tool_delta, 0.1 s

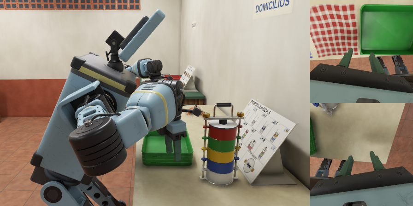R 60 360 731, 8 100 3, 36 0 -93, 50. L 17 356 1396, 9 100 -2, -23 0 -97, 50. Base. Camera 580, 0 25 97, 100 0 0

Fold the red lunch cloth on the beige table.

R500499500500500500500 L500500500 B496527500
